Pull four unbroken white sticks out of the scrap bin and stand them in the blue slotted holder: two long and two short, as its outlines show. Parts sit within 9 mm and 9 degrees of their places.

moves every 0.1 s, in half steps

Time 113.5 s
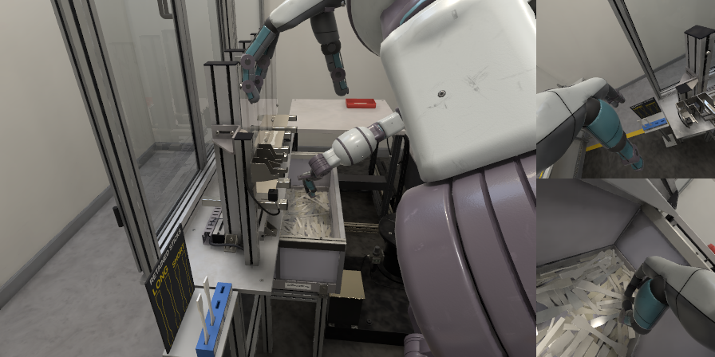C530 R549721589509600501477502597000t524544634i527570636m509555581e653612576 L514534383499600500600501504119t521514652i530370654m506370654e537532281

R519416426492478501500e544450520
R514414405488470500500e544452518
R507418392486462500500e538456516
R500426383486456500500e529464512
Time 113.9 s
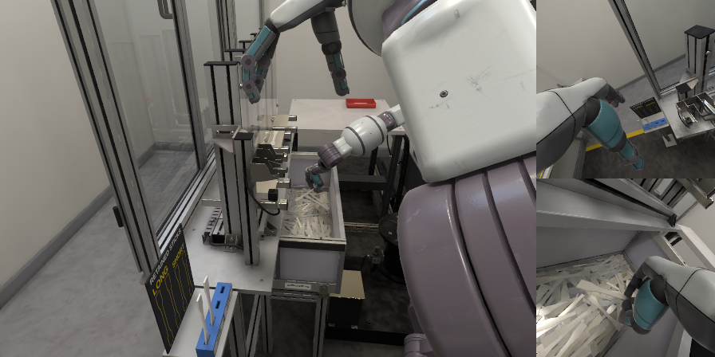C530 R552704572509600497459507591000t524544634i527570636m509555581e661603580 L515534382499600500600501504119t521514652i530370654m506370654e537532281

R493434376486450502500e521472509
R490438373485446504500e513478506
R484442370487444506500e507482505
R482444370491444509500e498490502
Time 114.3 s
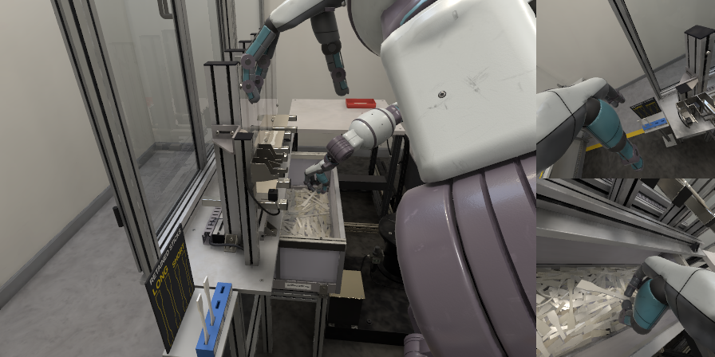C530 R550691546509599492429512570000t524544634i527570636m509555581e664598581 L515534383499600500600501504119t521514652i530370654m506370654e537532281

R482448368493444509500e488498500
R480450368494442511500e482500501
R479452366496440514500
R477450365500440516500
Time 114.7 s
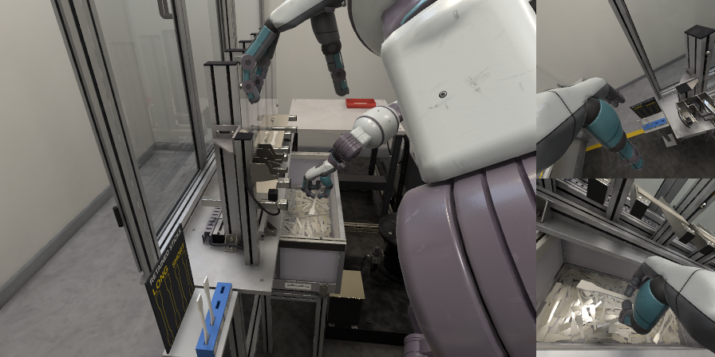C530 R546681520504600493407507537000t524544634i527570636m509555581e661599581 L515534382499600500600501504119t521514652i530370654m506370654e537532281

R475454365502442516500
R472454367505442519500e444518494
R472456367507442521500e435520491
R470458369511442524500e429524488
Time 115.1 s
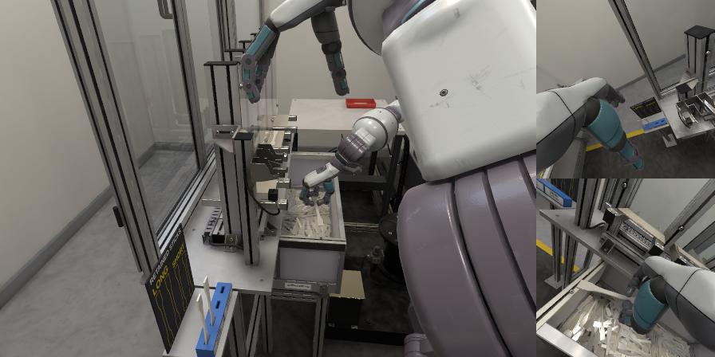C530 R540672494494600497400494497000t524544634i527570636m509555581e650603580 L515533383499600500600501504119t521514652i530370654m506370654e537531281

R470462369512444526500e420530481
R468460370516444529500e413528475
R466462370518446531500e405530470
R464462372520448533500e398528463
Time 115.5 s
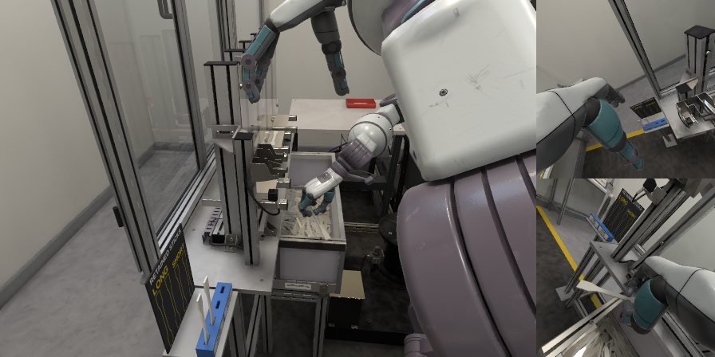C530 R534665471478597503409481463000t524544634i527570636m509555581e632609575 L515533383499600500600501504119t521514652i530370654m506370654e537531281

R462464371522452533500e391528456
R459462373523454536500e388524448
R457464373523458536500e385520441
R455462374525460538500e386516433
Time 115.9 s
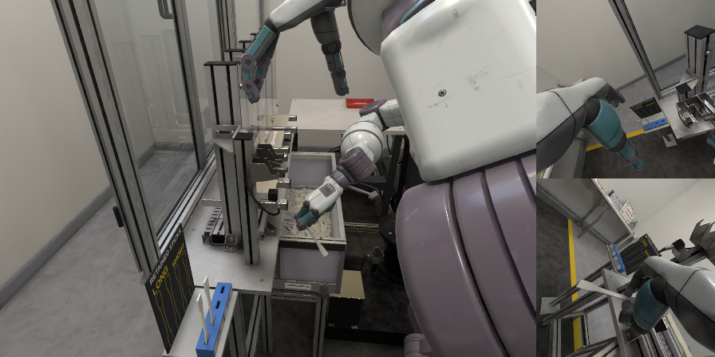C530 R523656442451587508436470429000t524544634i527570636m509555581e609614565 L515534383499600500600501504119t521514652i530370654m506370654e537531281

R453464376527464540500e385512427
R450464380526468542500e388506421
R444464381526472542500e391502414
R438464384526476542500e396494408
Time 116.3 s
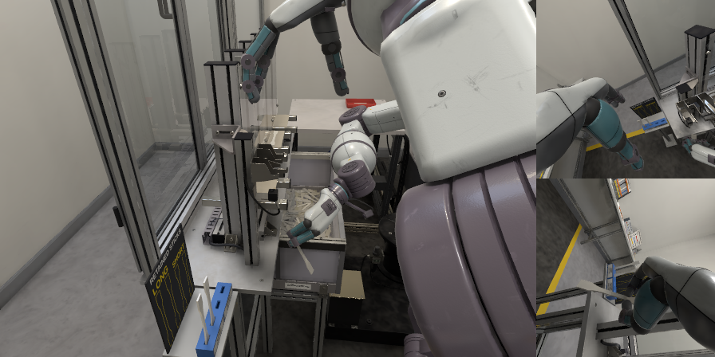C530 R512648418427568509463472411000t524544634i527570636m509555581e585615549 L515534383499600500600501504119t521514652i530370654m506370654e537531281

R431466389528480542500e400490405
R422470396527484540500e409486404
R408474406525488538500e418484408
R398482419523492536500e430482411
